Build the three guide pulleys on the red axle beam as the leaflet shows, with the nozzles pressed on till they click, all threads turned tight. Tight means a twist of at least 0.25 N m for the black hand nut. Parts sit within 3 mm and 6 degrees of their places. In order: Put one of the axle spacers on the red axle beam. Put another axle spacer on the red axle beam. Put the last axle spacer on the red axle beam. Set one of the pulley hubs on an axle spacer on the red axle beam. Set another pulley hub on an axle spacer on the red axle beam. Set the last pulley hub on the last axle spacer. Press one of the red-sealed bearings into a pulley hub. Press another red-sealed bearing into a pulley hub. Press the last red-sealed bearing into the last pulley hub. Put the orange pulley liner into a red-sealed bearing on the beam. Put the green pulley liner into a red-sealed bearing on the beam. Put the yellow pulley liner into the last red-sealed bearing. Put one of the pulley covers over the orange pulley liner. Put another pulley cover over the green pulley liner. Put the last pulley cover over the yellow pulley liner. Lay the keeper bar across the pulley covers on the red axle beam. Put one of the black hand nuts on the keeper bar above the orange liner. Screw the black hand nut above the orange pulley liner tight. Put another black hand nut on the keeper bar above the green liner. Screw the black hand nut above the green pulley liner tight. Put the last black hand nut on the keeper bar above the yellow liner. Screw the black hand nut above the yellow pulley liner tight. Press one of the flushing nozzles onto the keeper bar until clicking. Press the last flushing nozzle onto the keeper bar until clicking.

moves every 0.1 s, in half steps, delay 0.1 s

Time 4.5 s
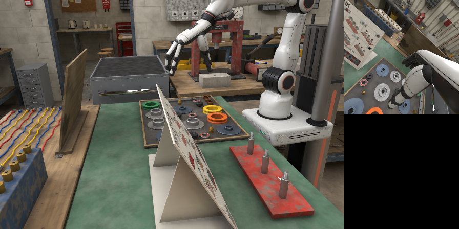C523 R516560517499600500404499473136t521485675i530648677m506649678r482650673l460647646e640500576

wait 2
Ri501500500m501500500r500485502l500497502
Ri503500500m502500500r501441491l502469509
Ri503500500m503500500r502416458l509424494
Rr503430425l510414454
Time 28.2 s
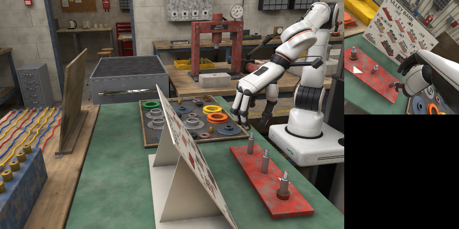C523 R565590454500600499403499474038t521537676i534596678m509597678r486557594l470556585e655514549

R485506610502490501500
R485506610500490500500
R485506612500488500500
R484508608502488501500
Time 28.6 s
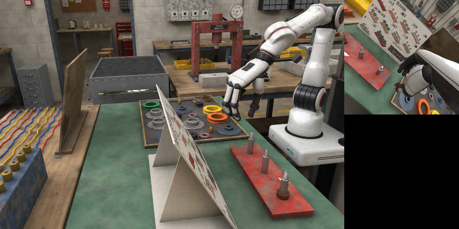C523 R562592478500600499406500466038t521537676i534596678m509597678r486557594l470556585e667516560

R484508606502486499500
R485508610502486499500
R486508608502486501500
R486510606502484501500
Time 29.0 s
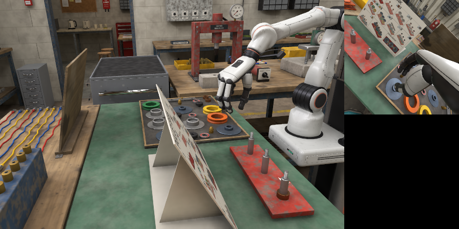C523 R558594502500600499410500456038t521537676i534596678m509597678r486557594l470556585e680518561

R484512608502484499500
R483510610502484499500
R484510608502484499500
R484510608502484499500
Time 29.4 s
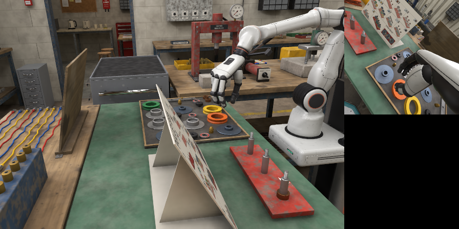C523 R555596525500600499416499445038t521537676i534596678m509597678r486557594l470556585e683518552

R483510610502484499500
R484510608502484499500
R484510608502484499500
R484510608503484497500
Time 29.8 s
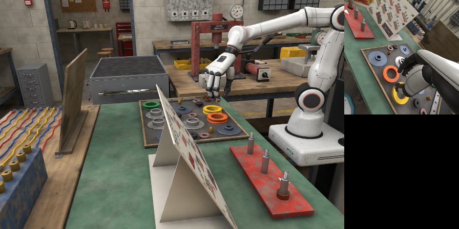C523 R552598549499600498423498436038t521537676i534596678m509597678r486557594l470556585e673516545

R483510610503484497500
R483510610503484497500
R484508608503486497500
R485508604503486497500
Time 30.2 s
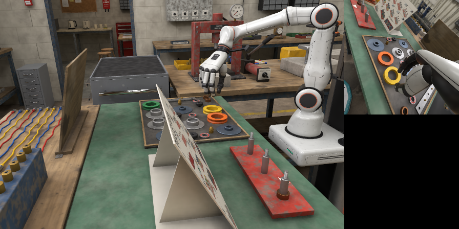C523 R548600573499600499431498427038t521537676i534596678m509597678r486557594l470556585e657514550

R485508598502488499500
R486510587502490499500
R490514572503490497500
R492518556503492497500
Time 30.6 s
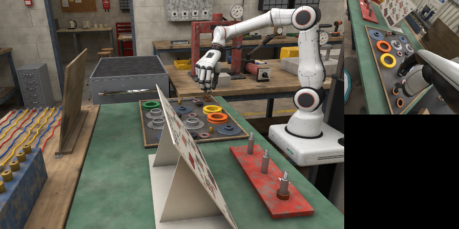C523 R545601594499600499438498422038t521537676i534596678m509597678r486557594l470556585e643516560

R495518540502496499500
R496516528502496499500
R498516516
R500514508
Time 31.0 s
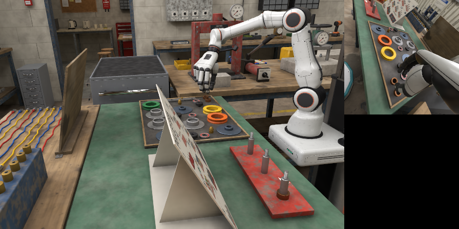C523 R544605602500600499441499419038t521537676i534596678m509597678r486557594l470556585e636518567

R501510502
R502506501
R501502498
hold
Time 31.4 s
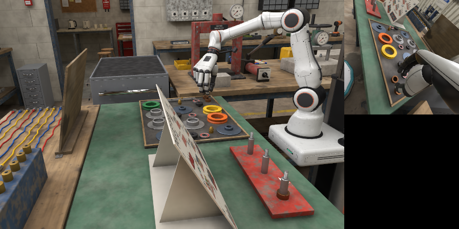C523 R544608603500600500441500419038t521537676i534596678m509597678r486557594l470556585e635519568

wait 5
R501500498
R501500496
hold
hold
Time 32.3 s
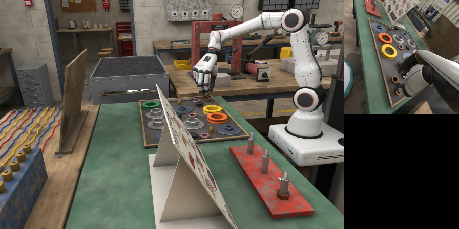C523 R544608603500600500441500419038t521537676i534596678m509597678r486557594l470556585e635518568

R502498501
R502500499
R502514494
R501530488
R501538490
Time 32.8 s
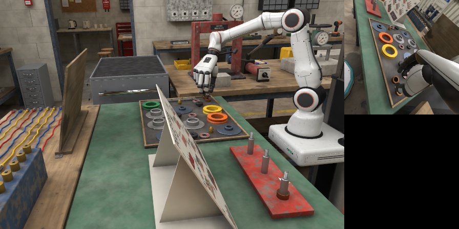C523 R544610602500600500441500419038t521537676i534596678m509597678r486557594l470556585e635518568

R502538494t501502500i500498500m500497500
R501528498i500499500m500498499r500500499
R501518498499500502500t501511498i499495499m500494498r500501497l500500498
Rt500499500i500501500m500499500r500501500l500499500
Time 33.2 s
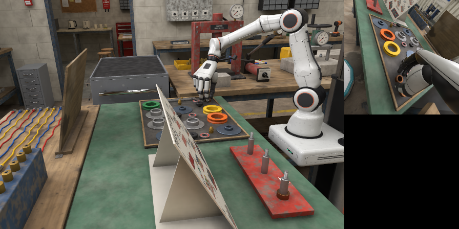C523 R544617601500600500441500419034t521539676i534595678m509594678r486557594l470556584e634519568

Rt501508498i500496499m500495499r500500499l500500499
Rt501516495i499491498m500492497r500500496l501501496
Rt502524493i499487497m500488496l501501496
Rt501517495i499492498m500490496r500500496l501501496
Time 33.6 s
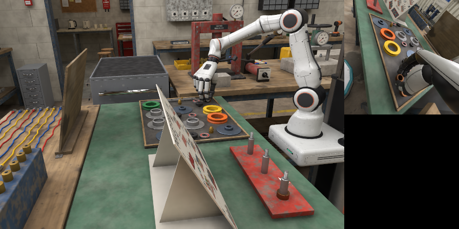C523 R544618601500600500441500419023t522546674i533590677m509591677r486557590l470556581e634519569

Rt501513497i499494499m500491498r500500496l501501497
Rm499491497r500501496l501501497
Rr500501496l500501497
R502500501t501516496i499492498m500490497r499501496l500501497
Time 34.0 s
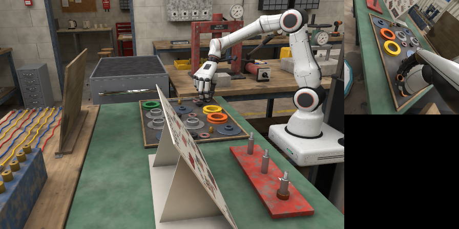C523 R544618601500600500441500419022t522546675i533590677m509590677r486558585l470557577e634519569

hold
Rt500516495m500490497r499501497l500501497
R501496498t500518495i499492498m499489496
R501480498t501521493i499490497m499488495r500502498l500501498
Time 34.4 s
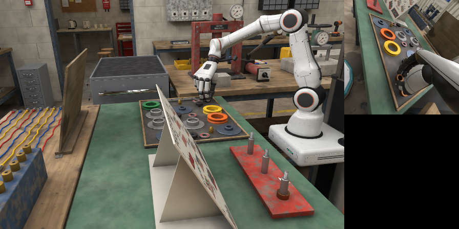C523 R544618601500600500441500419022t522546676i533589677m509590678r486559581l469559574e634519569

R501458496t501516495i499493498m500490496r500502498
R504438478
R507432452500502500500r500502499
R514444423500504500500t501518494i499492498
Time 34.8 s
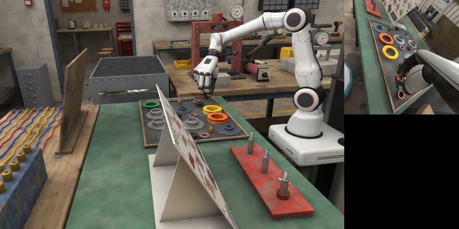C523 R544608598499600500441500419022t522546676i533589677m509590677r486560579l469560572e637518566

R517466403500506500500t501521493i499491497m499488495
R518480393500506500500t501524492i498489497m499487495
R518486393500506500500t501525491m499486494
R518488393498508499500t501526491i498488496m500485494
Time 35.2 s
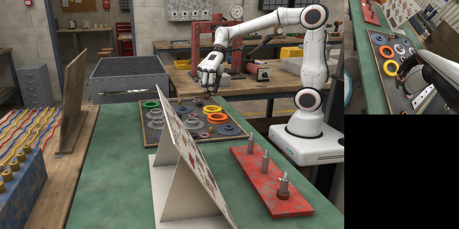C523 R548601576500600501437501422021t522546675i534589677m508590677r486562579l469560572e649515555

R516488392498512499500
R518488393498514501500
R519488391498514501500
R518488393498516501500
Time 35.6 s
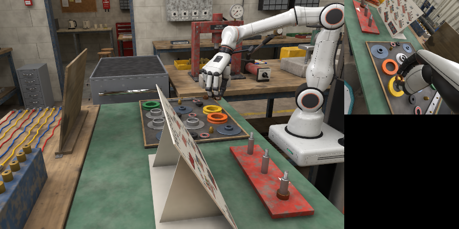C523 R551599553500600501431501428021t522546676i534588677m509589677r486562579l469560572e664515547

R516488392499518502500
R516488394499518502500
R516488392498520501500
R517488395497520503500
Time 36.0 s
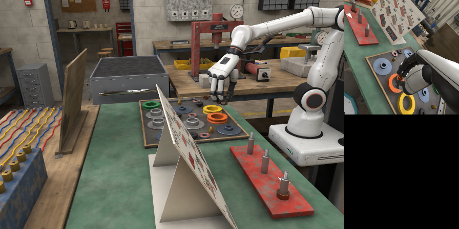C523 R555597529501600502421502438021t522546676i534588677m509589677r486562579l469560572e677517549

R516488399497520503500
R515488396497520503500
R513488396498520501500
R516488394498518501500
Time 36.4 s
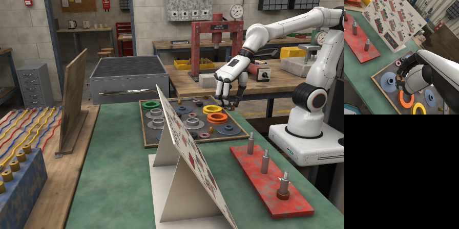C523 R558594506500600501413501451021t522546676i534588677m509589677r486562579l469560572e682518557

R516488392499518502500
R516488392499518502500
R514488392498516501500
R516488392496516501500
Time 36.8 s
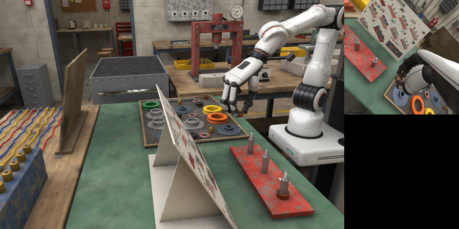C523 R561592482500600502407501464021t522546676i534588677m509589677r486562579l469560572e673517562

R516488392498514501500
R516490392498514501500
R514490398498512499500
R515490404498510499500
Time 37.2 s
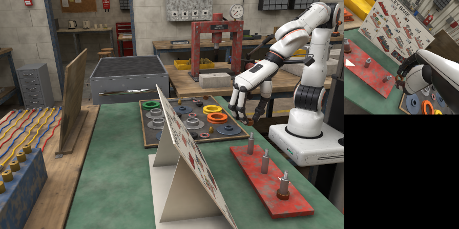C523 R565590456499600501403500476021t522546676i534588677m509589677r486562579l469560572e657514551

R513492412498510499500
R511494424498508499500
R510496434498506499500
R510498444498506499500
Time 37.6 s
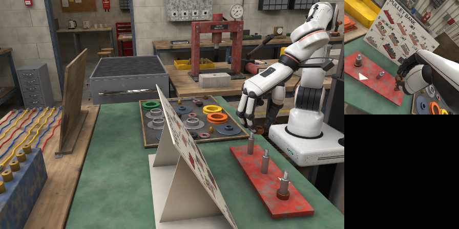C523 R567589440500600501402500482021t522546676i534588677m509589677r486562579l469560572e651515541

R507502452498504499500t503526491
R508504459498504501500
R507506469
R505508476498502499500
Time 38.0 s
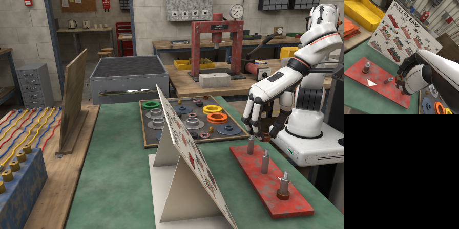C523 R569590429499600501401500486021t522546676i534588677m509589677r486562579l469560572e647517532

R502510484
R503512490
R502510494
R501508498
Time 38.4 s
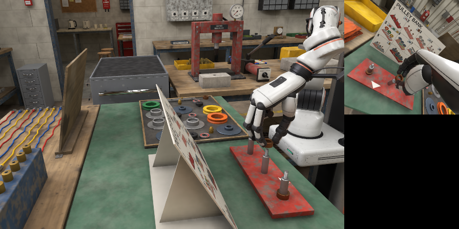C523 R569592425500600500401500487021t522546676i534588677m509589677r486562579l469560572e646518528

R500506500
R501502502
hold
hold
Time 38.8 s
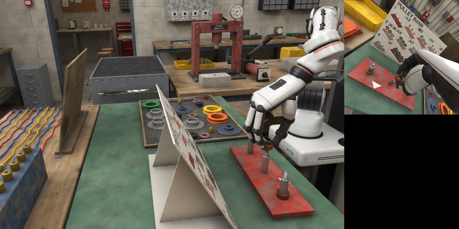C523 R569594425500600500401500487021t522546676i534588677m509589677r486562579l469560572e645518527

hold
hold
R501498502500502500500
R501498504
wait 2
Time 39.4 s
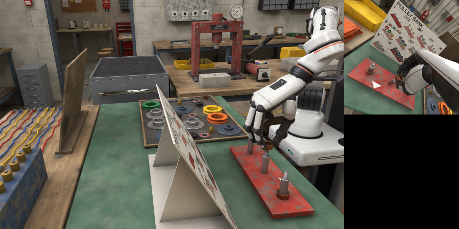C523 R569594425500600500401500487021t522546676i534588677m509589677r486562579l469560572e646518527

hold
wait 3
R501512502
R501528504
R501532504
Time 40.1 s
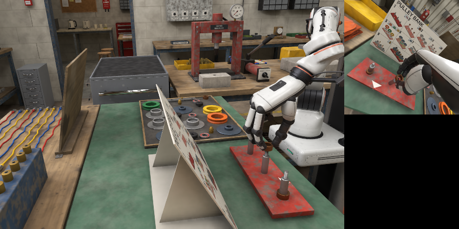C523 R569596425500600500401500487021t522546676i534588677m509589677r486562579l469560572e646518527

R499522502
R501516502
R501512502
R501506502
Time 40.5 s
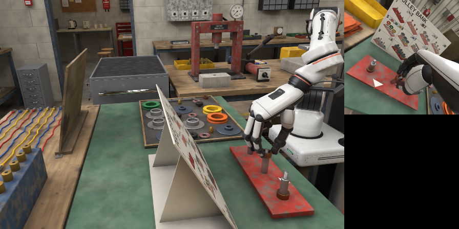C523 R569601425500600500401500487021t522546676i534588677m509589677r486562579l469560572e645518527

hold
hold
R499518502
R499536502
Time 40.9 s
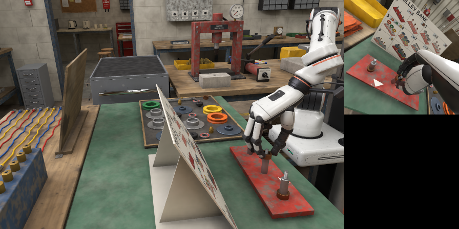C523 R569602425500600500401500487021t523546676i534588677m509589677r486562579l469560572e645518527

R501548502
R501546502
R501538502
R501526502
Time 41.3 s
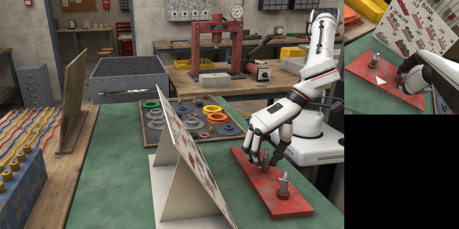C523 R569613425500600500401500487021t523546676i534588677m509589677r486562579l469560572e644519525

R499512502
Rt501524492i498490497m499487495
Rt500518494i499493498m500490496
R501498502
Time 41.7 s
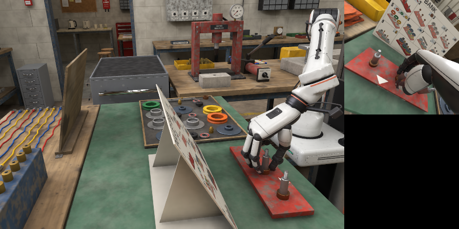C523 R569615425500600500401500487021t522546676i534588677m509589677r486562579l469560572e644519524

Rt500513496i499494498m500492497
Rt500505499i499498500m499497499
Rt500499500i500501500m499500500
Rt500499500i500501500m500501500
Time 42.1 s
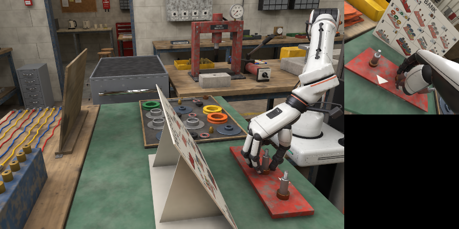C523 R569615425500600500401500487024t522544676i534590678m508590678r486562579l469560572e644519524

Rt500499500i500502500m500502500
Rt500498500i500502500m500502500
Rt500496500i500504500m500504500
hold
Rt500496500i500502500r500499502l500499502
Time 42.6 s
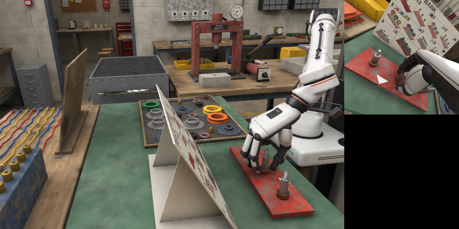C523 R569615425500600500401500488031t522541676i534593677m508594678r486562579l469560572e644519524

Rt499497500r500497509l501497507
Ri500501501r500498506l501498505
Rt499499501r500498509l501498508
R499494502i500501500r500498507l501499506
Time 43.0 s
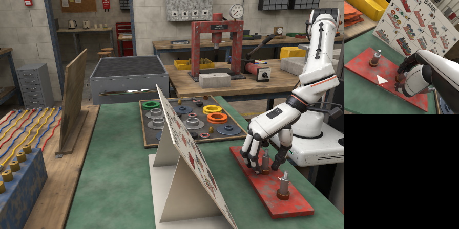C523 R569615425500600500401500487036t522538676i534595678m508595678r486559586l469557578e644519524

R499472502l501499505
R501444502
R501414502r500500501l500500501
R500400506t500499500m501501500
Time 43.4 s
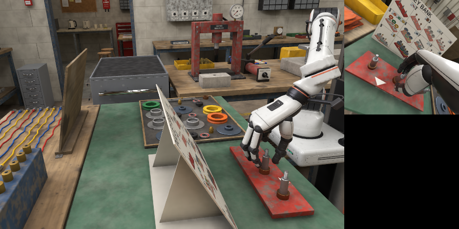C523 R569607426500600500401500488036t521538677i534596678m508595678r486557593l470556584e645518525

R496406528500498500500
R492422558m500501500
R487454588500498500500
R484482606501496498500
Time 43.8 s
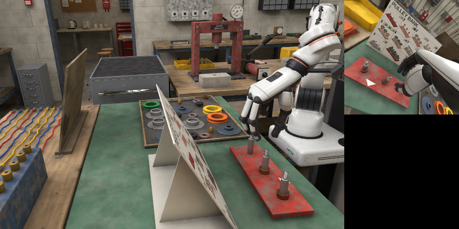C523 R568588434499600499401499486038t521537677i534596678m509596678r486557593l470556584e648516533

R483500612501494498500
R483504612
R485508612502494501500
R485508612502492501500
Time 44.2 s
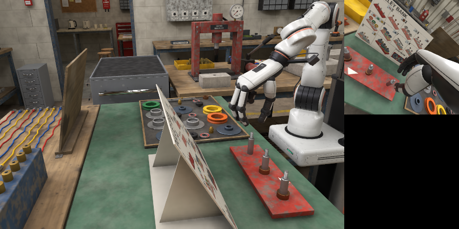C523 R565589458500600499402500483038t521537677i534596678m509596678r486557593l470556584e656514550

R484508614502490501500
R485508612502490501500
R485508612502488501500
R483508610502486499500
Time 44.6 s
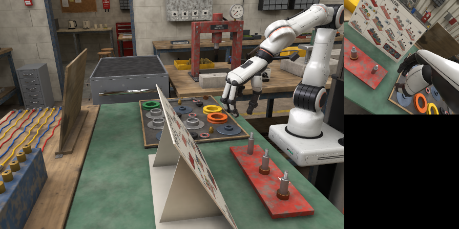C523 R561591483500600499403500474038t521537677i534596678m509596678r486557593l470556584e669516562

R483510612502486499500
R485510612502486501500
R485510610502486501500
R483510612502484501500
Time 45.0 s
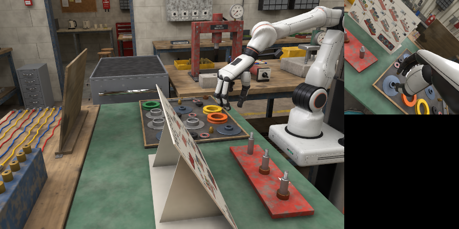C523 R558593507500600499407500463038t521537677i534596678m509596678r486557593l470556584e682519561

R483512610502482501500
R483510612502482501500
R483512612502484499500
R483512610502484499500
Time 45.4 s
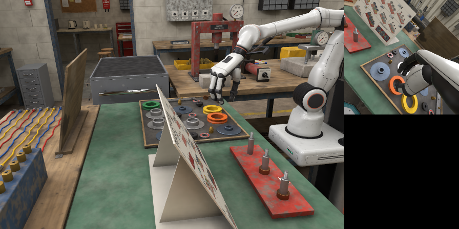C523 R554595531499600499413499452038t521537677i534596678m509596678r486557593l470556584e684519550

R483512610502482499500
R483512612502482499500
R482512613502484499500
R483510610503486497500
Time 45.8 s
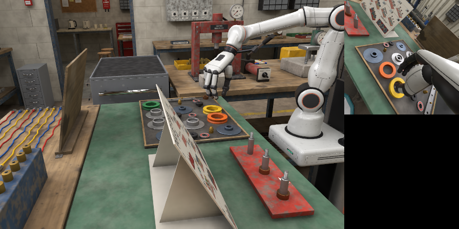C523 R550598556499600499419498441038t521537677i534596678m509596678r486557593l470556584e672516545

R483510612503486497500
R483510612502484499500
R483510610502486499500
R483508610503488497500
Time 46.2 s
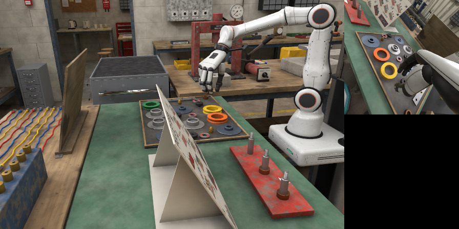C523 R547599580498600499426498432038t521537677i534596678m509596678r486557593l470556584e655514551

R483508605503490497500
R484510599503490497500
R487512584502492499500
R489516568502494499500
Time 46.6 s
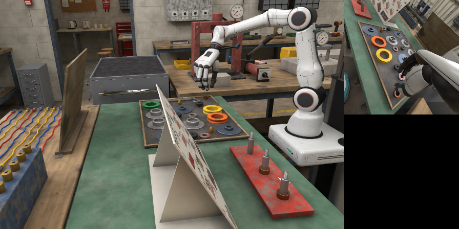C523 R544601603499600499432499427038t521537677i534596678m509596678r486557593l470556584e641517563

R492518550502494499500
R493520538
R496518522502498499500
R499516512
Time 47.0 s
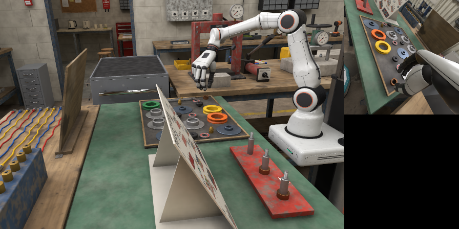C523 R542605613500600499434499425038t521537677i534596678m509596678r486557593l470556584e633520572

R501512504
R502508501
hold
hold
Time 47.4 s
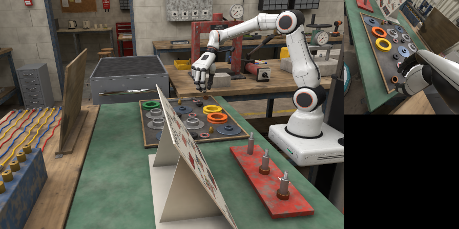C523 R542608615500600500434500425038t521537677i534596678m509596678r486557593l470556584e632521573

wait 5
R501500496
hold
hold
hold
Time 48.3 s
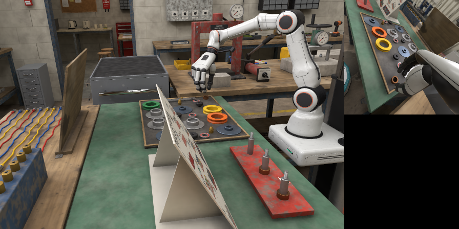C523 R542608614500600500434500425038t521537677i534596678m509596678r486557593l470556584e632521573

R502514492500504500500
R503530488500508500500
R503536488500506500500
R502534494t500504500i500498500m500497500
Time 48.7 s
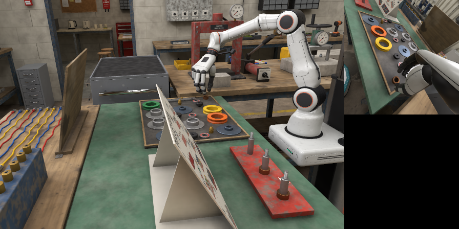C523 R542611613500600500432500427038t521537677i534596678m509596678r486557593l470556584e633520572

R501528498t500505499i499499500m500498499
R501520498t501514497i499495499m500494498r500501497l501500498
R501508498t500502500i499500500m500499500r499500500l501500500
Rt501508498i500496499m500496499r500500498l500500499
